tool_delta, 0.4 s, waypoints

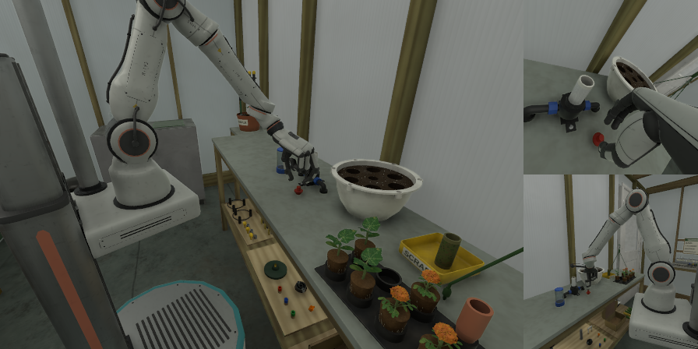R 135 383 833, 4 100 -3, 91 -4 -41, 39, tips 21 36 176, 33 96 178, 9 96 178, -14 57 93, -30 55 84. Base. Camera 455, -1 41 91, 100 2 0

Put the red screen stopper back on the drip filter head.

R500500526500500500488t500507500i500495500m500496500r500500500l500500500 B500500500
